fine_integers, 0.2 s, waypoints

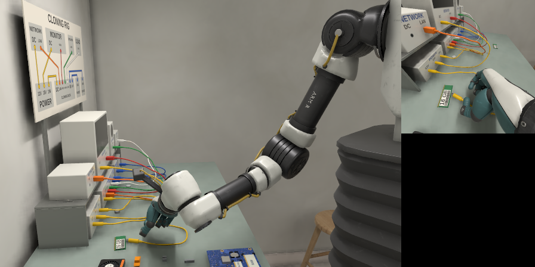R 344 -548 35, 37 -36 -86, -71 -71 -1, 12, tips 17 28 106, 17 66 108, 6 44 74, -10 40 66, -22 40 59. Base. Camera 768 135 470, -66 -72 -21, -73 68 0
34443,-54795,3513,26312,-10938,7316,1158,1725,2813,10616,1741,6576,10751,622,4368,7405,-1025,4024,6570,-2159,3953,5914,0,0,0

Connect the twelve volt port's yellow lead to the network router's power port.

35778,-55310,1842,25861,-11691,7185,1162,1730,2855,10682,1731,6603,10735,607,4389,7296,-1061,4147,6487,-2124,3950,5840,11,2,0
